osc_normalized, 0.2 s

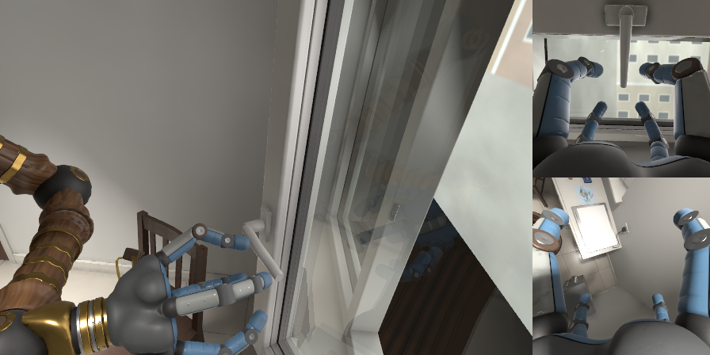R 494 -478 1649, 47 37 -80, 56 -83 -6, 195, tips 0 -110 179, 109 0 179, 0 109 179, -109 0 179. L 722 214 1464, 88 47 -2, -33 64 69, 84, tips 0 52 179, 52 0 179, 0 -52 179, -52 0 179. Camera 745 -100 1823, -2 86 -50, 100 7 7

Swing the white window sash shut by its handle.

[0.000, 0.000, 0.000, 0.000, 0.000, 0.000, -1.00, 0.000, 0.000, 0.000, 0.000, 0.000, 0.000, 0.000, 0.000, 0.000, 0.000, 0.000, 0.000, -0.004, 0.031, 0.007, 0.010, -0.008, 0.007, 0.13, 0.000, 0.000, 0.000, 0.000, 0.000, 0.000, 0.000, 0.000, 0.000, 0.000, 0.000, 0.000]
